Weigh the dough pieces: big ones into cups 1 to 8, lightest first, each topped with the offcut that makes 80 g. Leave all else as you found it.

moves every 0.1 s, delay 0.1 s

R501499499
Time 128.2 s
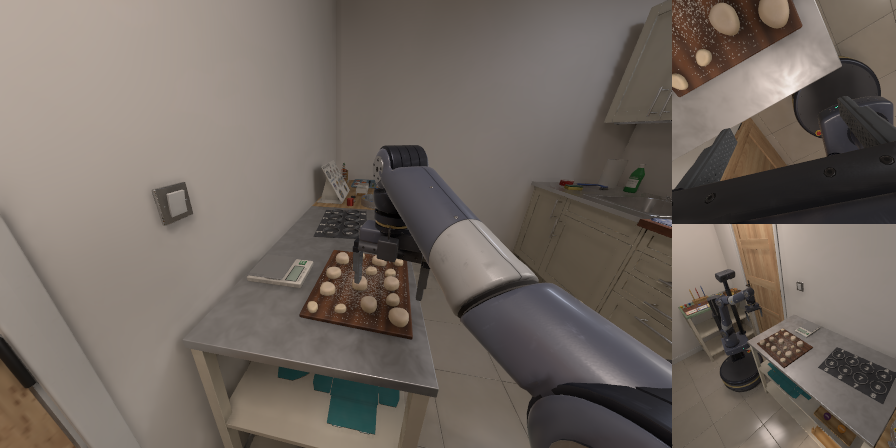C523 R525575340500600500591500459110e544541261 E525522

E490508
E464526
E431551
E403571
E392580
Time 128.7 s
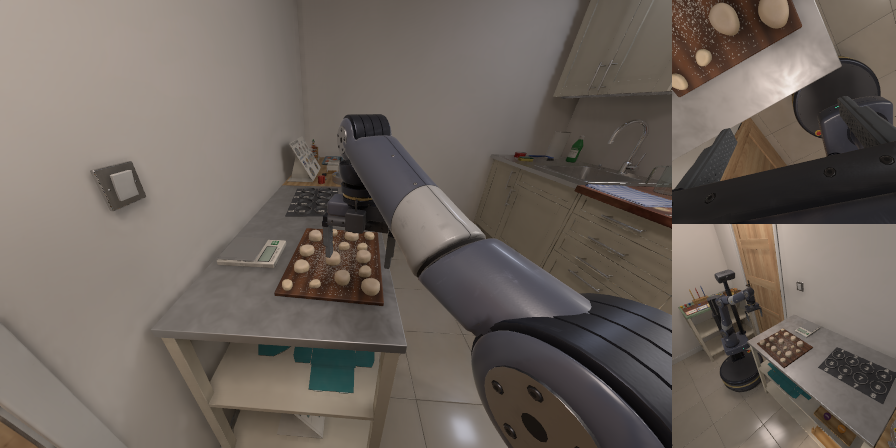C530 R505572343500600500597500476110e537538268 E515530

E401573
E429553
hold
hold
hold
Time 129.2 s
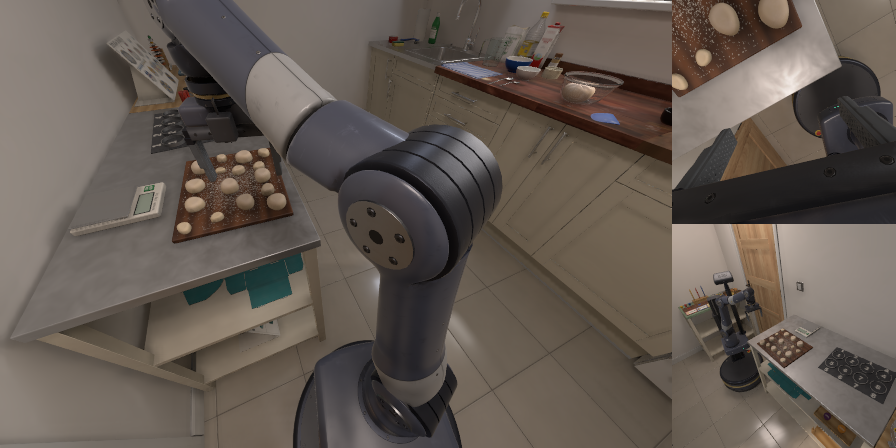C548 R457565336500600500598500518110e516531281 E491548

hold
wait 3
R501499500
R501495500e500495500
R501490500e500490500
R501485500e500485500
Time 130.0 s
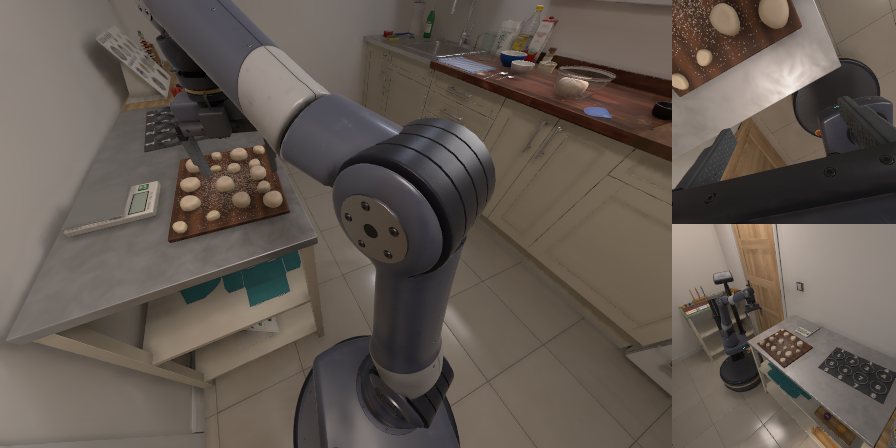C549 R456564336500600500598500519110e516532282 E490548

R501482499e500482500
R501478499e500480500
R501474500e499480501
R501475500e499480501
R501479500e500480500
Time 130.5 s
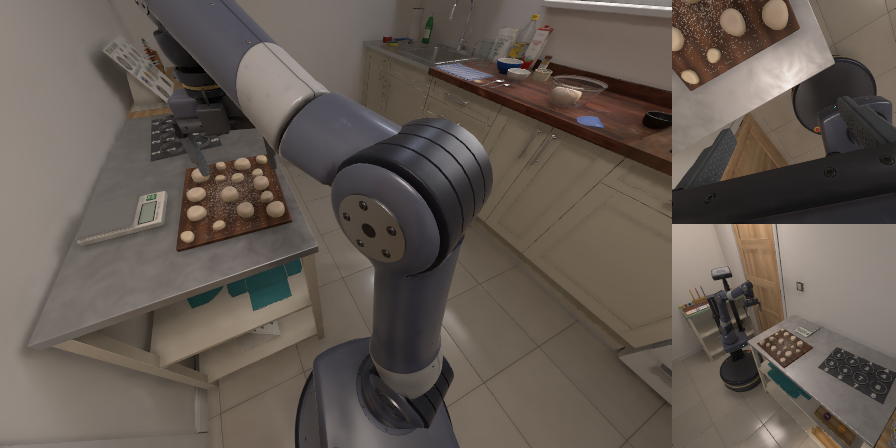C549 R456563336500600500598500519110e515532282 E490548

R501480500e500480500
R501480500e500480500
R501479500e500480500
R501480500e500479500
R501479499e501479499
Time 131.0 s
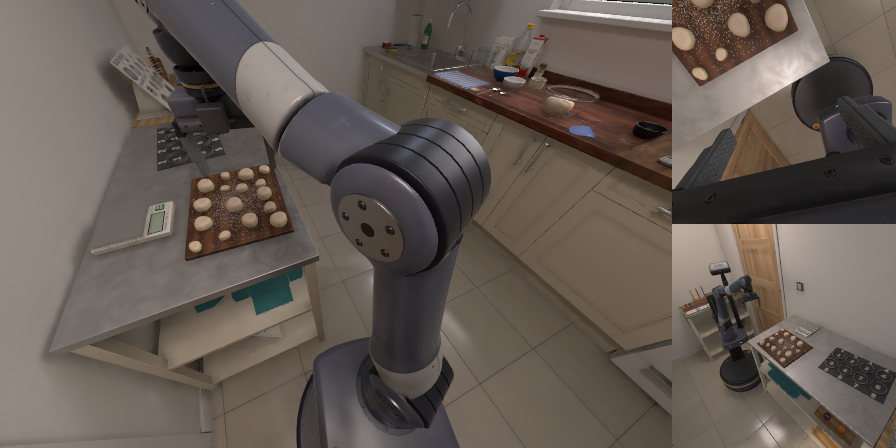C549 R456563336500600500598500519110e515532282 E490548

R501478499e500479500
R501479500e500479500
R501479500e500479500
R502478500e500479500
R502479500e501479500
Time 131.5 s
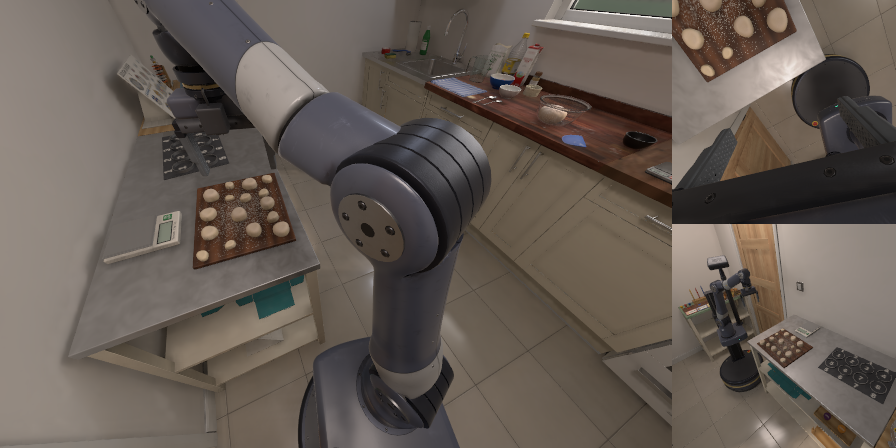C549 R456563336500600500598500519110e515532282 E490548

R501479500e500479500
R501479499e500479500
R501479499e500480500
R501479500e500480500
R501479500e500480500
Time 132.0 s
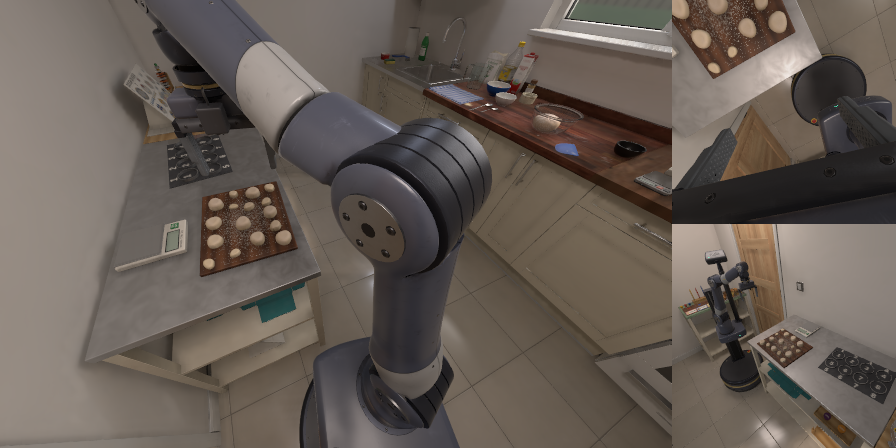C549 R456563336500600500598500519110e515532282 E490548

R501480500e500480500
R502479500e500479500
R502479500e501479500
R501480499e501479499
R501483499e501479499
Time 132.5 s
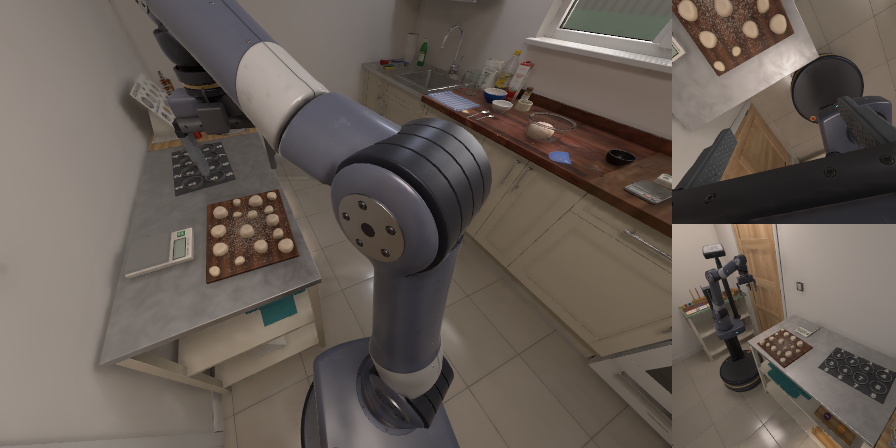C549 R456563336500600500598500519110e515532282 E490548

R501487500e502480498
R502491500e501487499
R502495500
R501498500
hold
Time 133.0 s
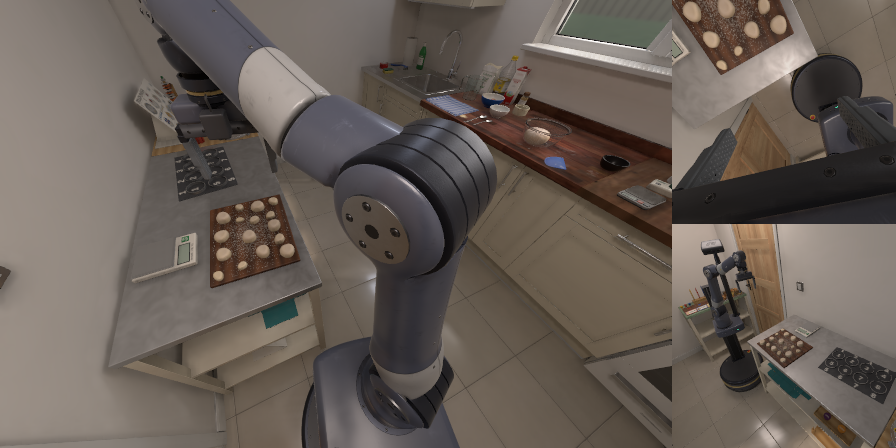C549 R456565336500600500598500519110e516531281 E490548

hold
hold
B501498502
B503496505
B506492509
B508489512
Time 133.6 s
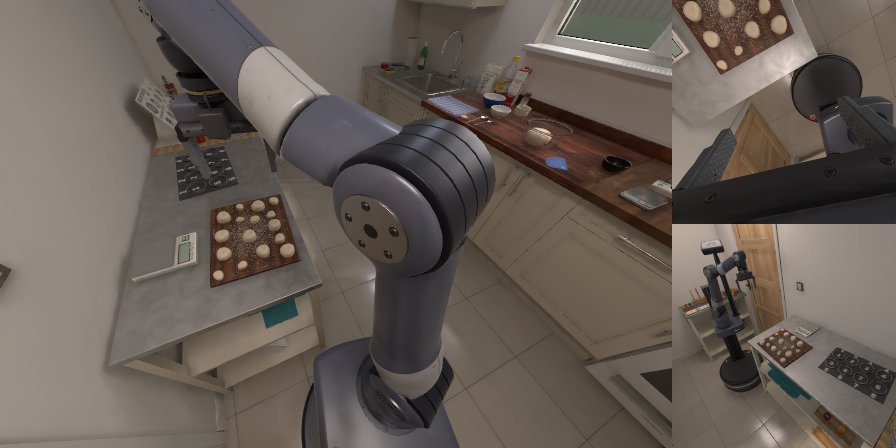C548 R456565336500600500598500519110e516531282 E490548

B511485516
B513482520
B515479524
B518476528
B520472531
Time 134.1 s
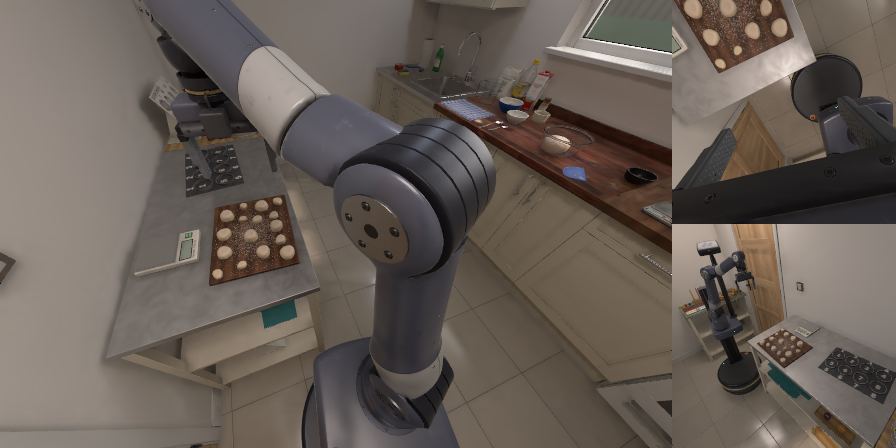C549 R456565336500600500598500519110e516531282 E490548

B522469535
B525467538
B527465541
B529462543
B531459546
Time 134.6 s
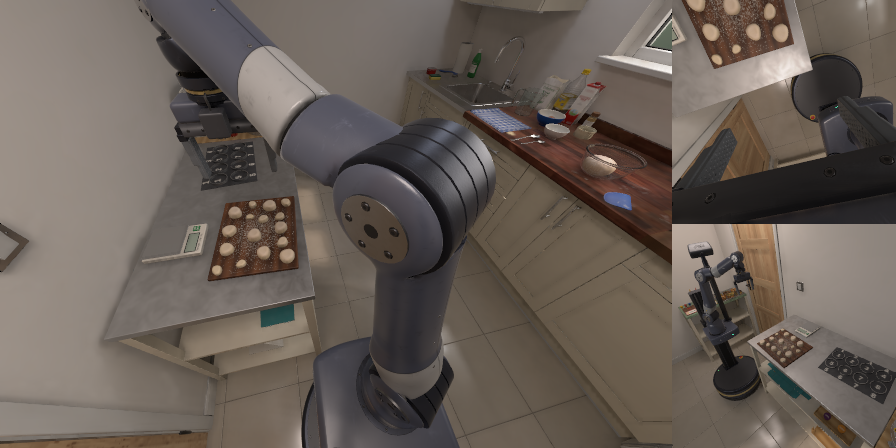C549 R456565336500600500598500519110e516531282 E490548

B533457549
B535455553
B536453554
B537451556
B539449559
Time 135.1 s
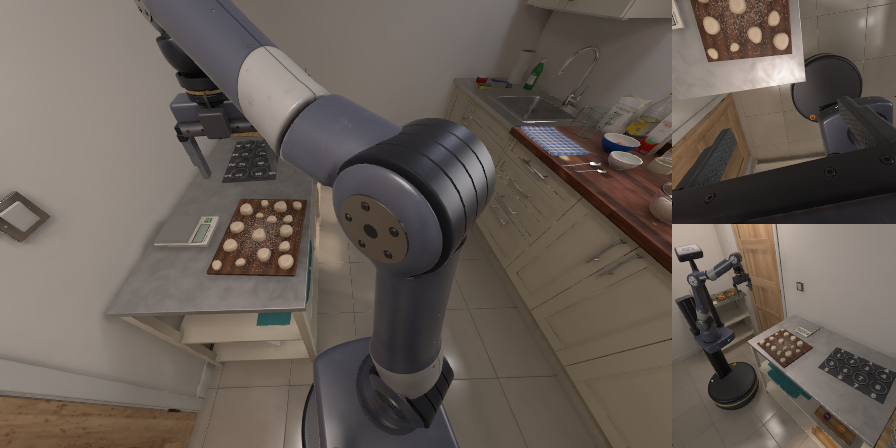C548 R456565336500600500598500519110e516531282 E490548

B541448561
B542447562
B544445564
B544444565
B545443567
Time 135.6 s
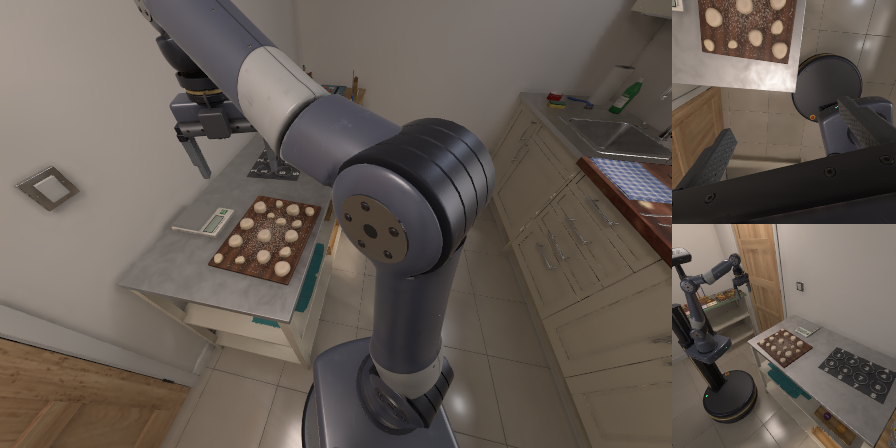C548 R456564336500600500598500519110e516531282 E490548

B545442567
B546441568
B547441569
B547441569
B547441569
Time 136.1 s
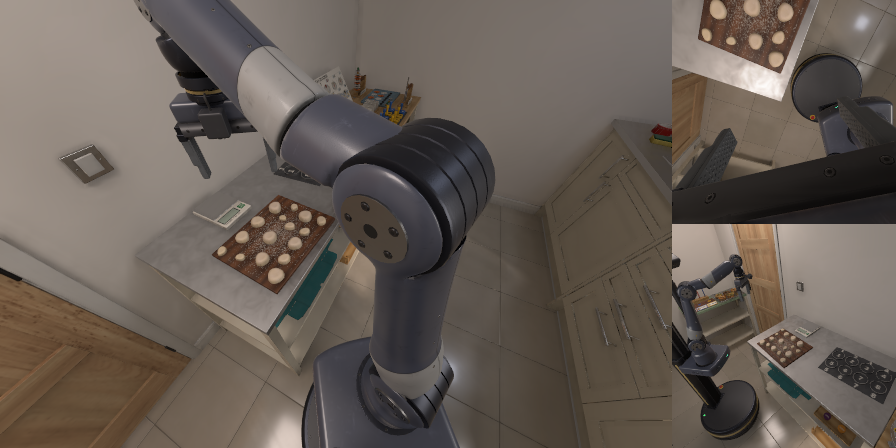C549 R456564336500600500598500519110e515531282 E490548

B546441568
B546442568
B546443567
B545443567
B544443566
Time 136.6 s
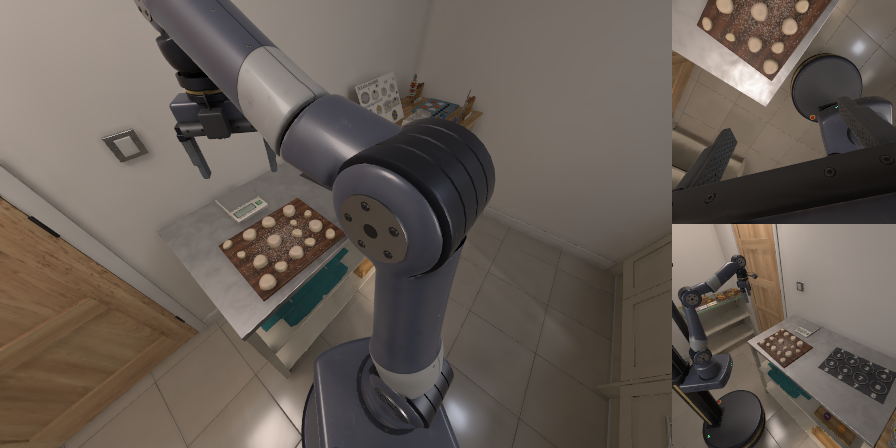C548 R456564336500600500598500519110e516531282 E490548

B543445564
B542447562
B541448561
B540449559
B538451556
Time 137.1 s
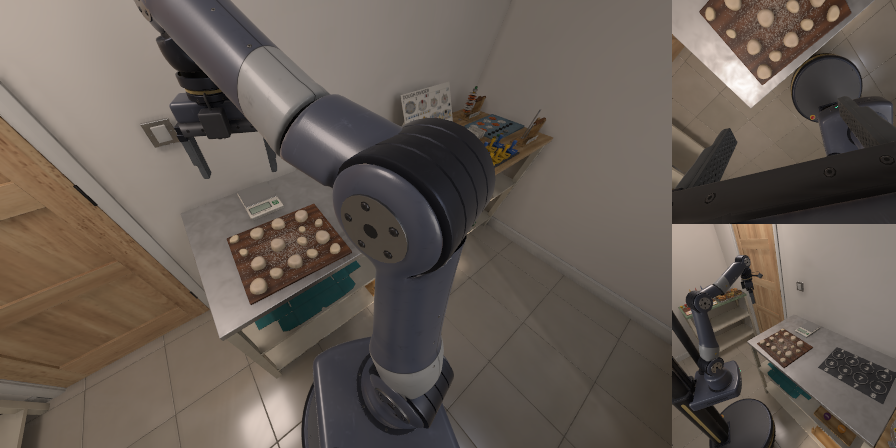C549 R456565336500600500598500519110e516531282 E490548

B536452554
B535454553
B533456551
B531460547
B530462544
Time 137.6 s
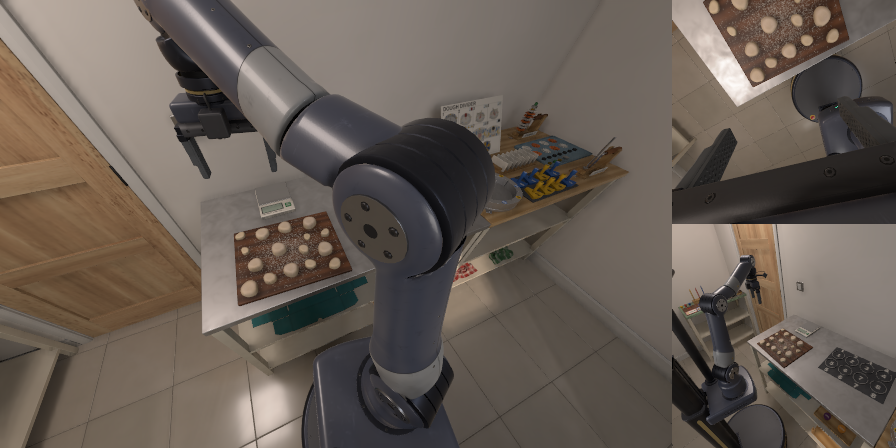C549 R456565336500600500598500519110e515531281 E490548

B527464541
B525466538
B523469535
B520473531
B518476528
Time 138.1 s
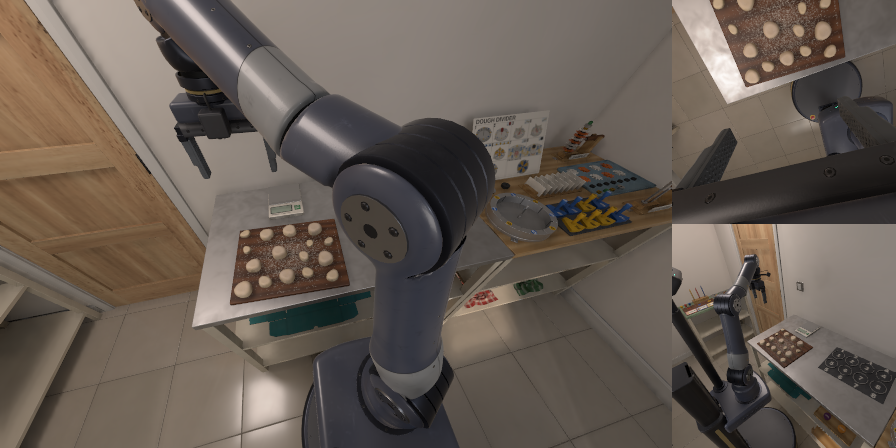C549 R456564336500600500598500519110e515531281 E490548

B515479524
B513481521
B511485517
B508489513
B506492509
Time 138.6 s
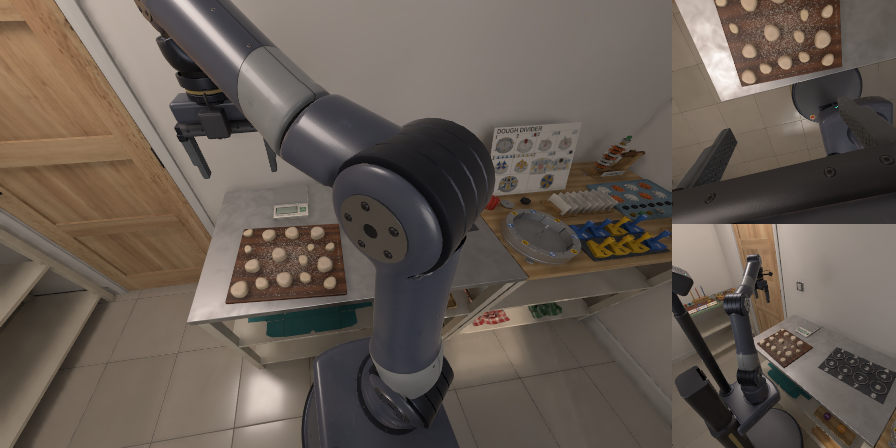C549 R456565336500600500598500519110e515531281 E490548

B503495505
hold
hold
hold
hold
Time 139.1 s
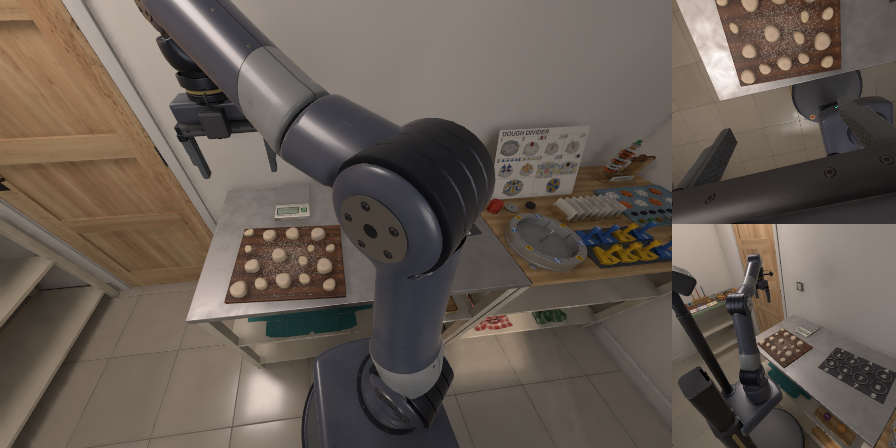C549 R456565336500600500598500519110e516531282 E490548

R502510509
R503522520
R503532530501499500500
R503537535502497501500
R503540538502497501500
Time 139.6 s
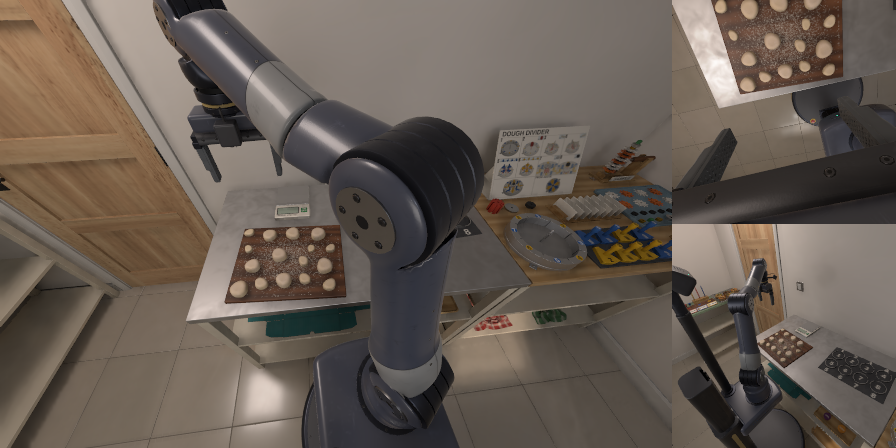C549 R456573344500600500598500519110e515532285 E490548

R504540538502497501460
R504541538502496500460
R503541537503496500460
R503541537503496501460
R504540538502497501460
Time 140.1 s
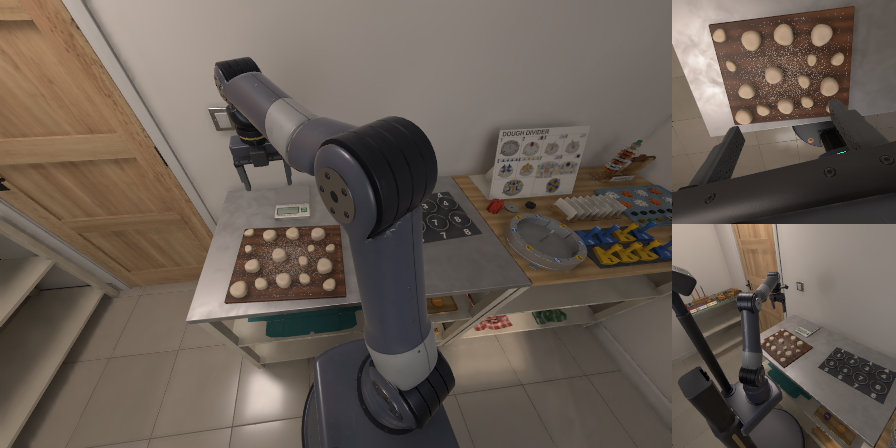C549 R457596364499600503597500526087e510536296 E490548

R503539538502497501460
R503540537503496501460
R503540537503496501460
R503540537503497501460
R503539537503497501460
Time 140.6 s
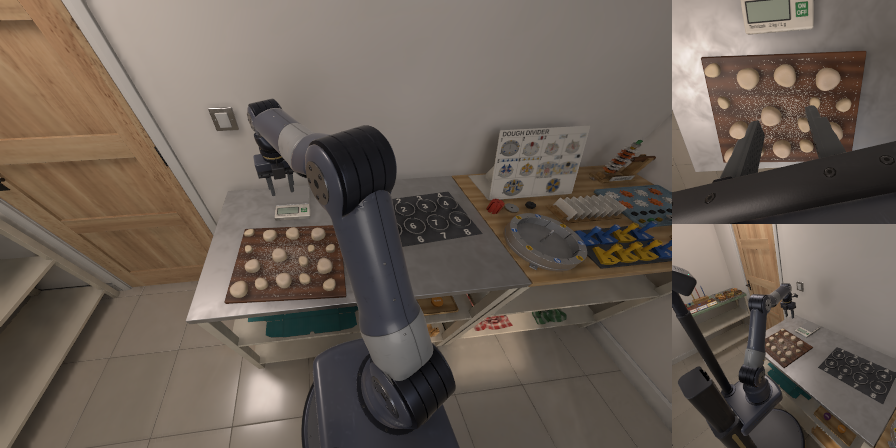C549 R458619385497600507595501533042e505546311 E490548

R503539537502496501467
R503540537502496500500
R503540537503497500500
R503540537503497501500
R504539535502497501500
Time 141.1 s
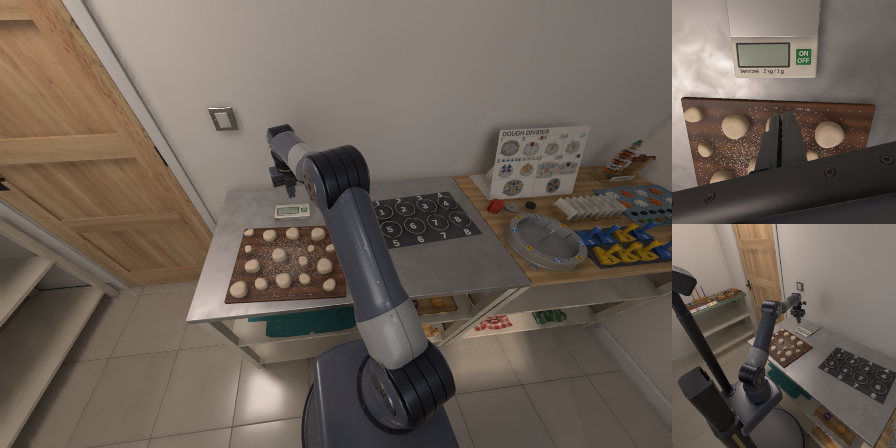C549 R459641406496599510592500538000e501562328 E490548

R504534532502498501500
R502528526
R502520519
R502513512
R501505505
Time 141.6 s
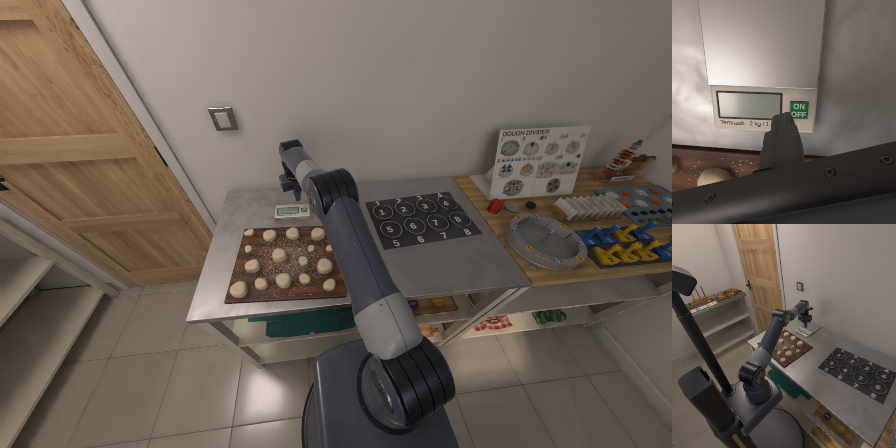C549 R460659422494599512591500541000e499582340 E490548

hold
hold
R501499499500499500500
hold
hold
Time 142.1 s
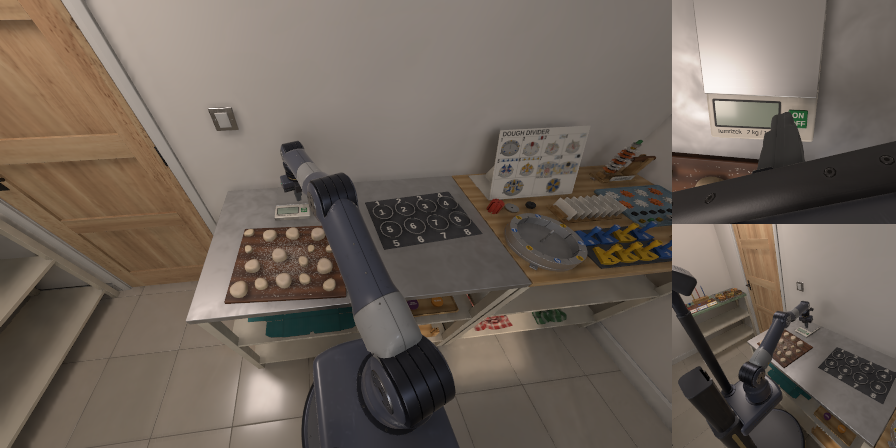C549 R460660424494599512591500542000e499584341 E490548

hold
hold
R501498498
hold
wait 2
R506506498
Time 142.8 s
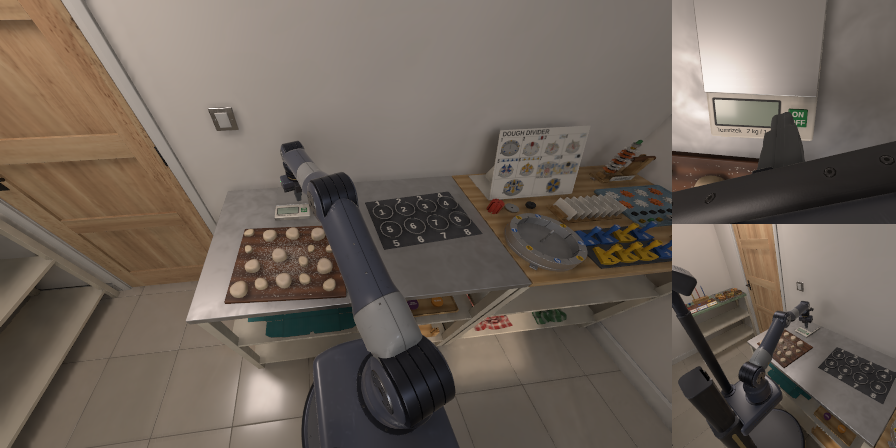C549 R460660423494599512591500542000e499584341 E490548

R510513496500501500500
R510517496
R508518497501501500500
R505517498
R503512499500501500500
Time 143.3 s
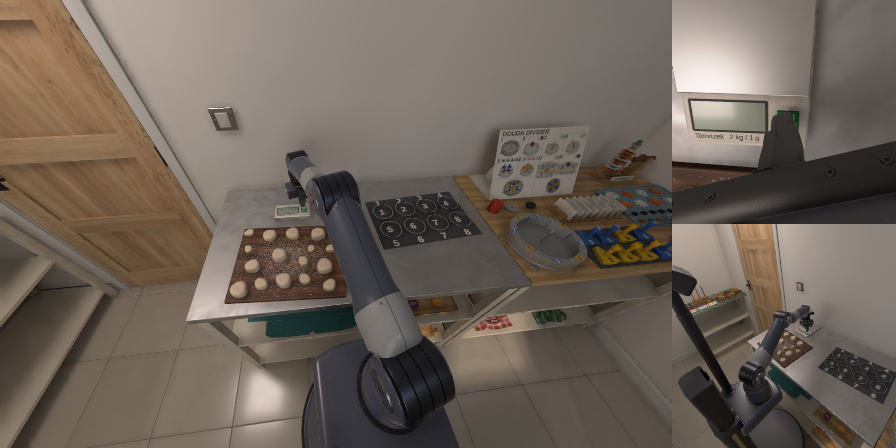C549 R464669422494599513591500541000e500583341 E490548

R502507499
R501503499
R501502499
hold
R501501499
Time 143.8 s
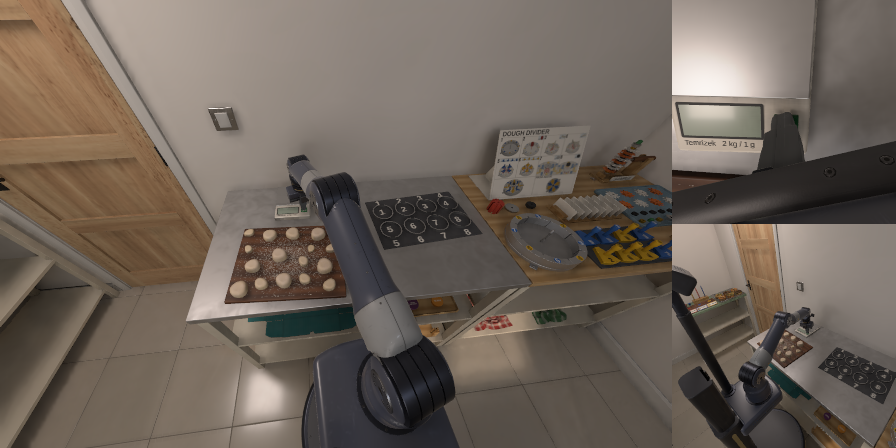C549 R465672422495599513592500540000e500585342 E490548

R501501499
R501501499
R501498499
R501488499
R501478499
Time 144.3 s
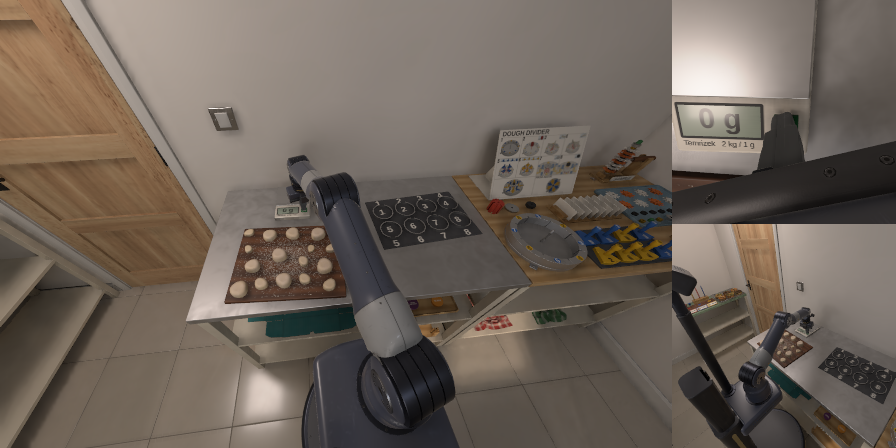C549 R465672422495599513592500540000e500585342 E490548

R501482499
R501493500
hold
R501499499
R501498498
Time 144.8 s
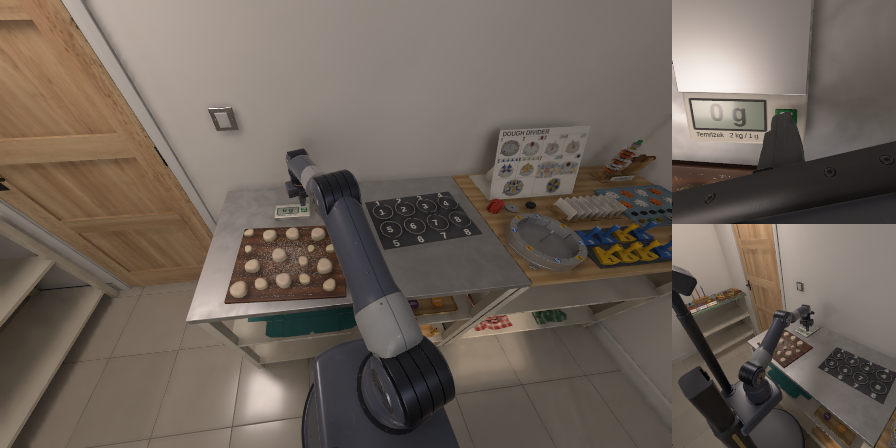C549 R465666422495599513592500540000e501582341 E490548

R500490493501499501500
R498483486503498502540
R495482473506497503540
R493487461508495504540
R492492455509494505540
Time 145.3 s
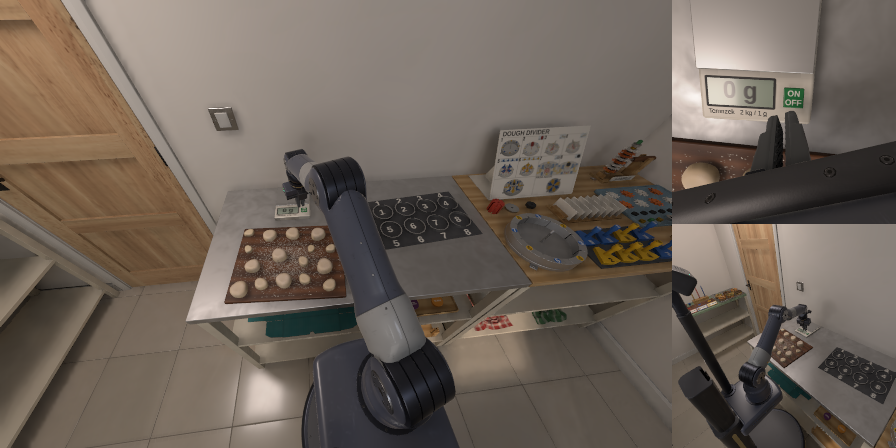C549 R463661414491598519590500543011e502571335 E490548

R492496454509494505540
R492499456508495504535
R493500460507495504500
R495501467504497503500
R497501476502498502500
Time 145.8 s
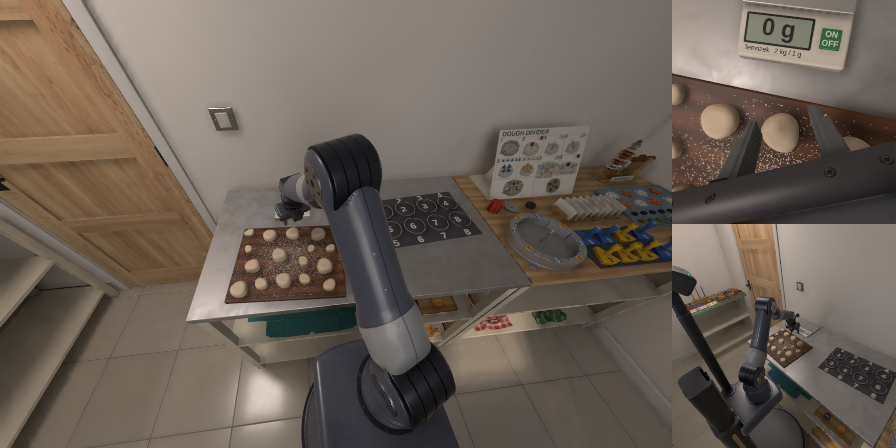C549 R459659391480593532585500552056e504551318 E490548

R498501487
R500500495
hold
hold
R501509502
R500519503500500500497
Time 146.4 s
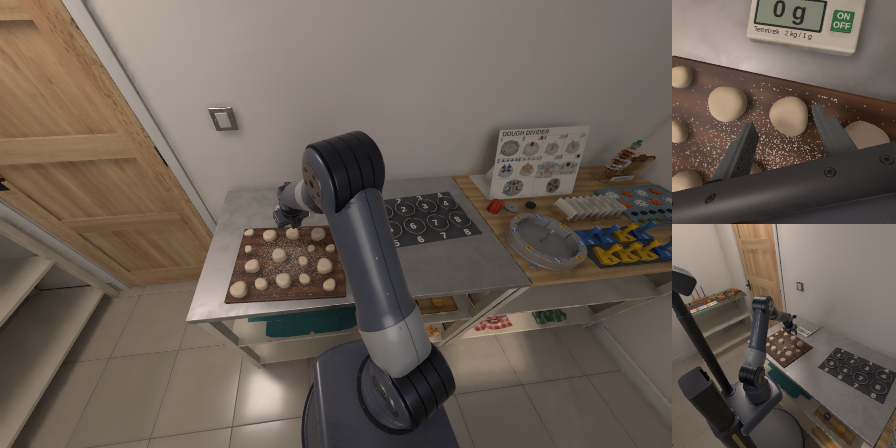C549 R458660386479592533585500553059e504548314 E490548

R500524503
R500523501500500500497
R501519500500500500497
R501514499501500500497
R501507499501500500497
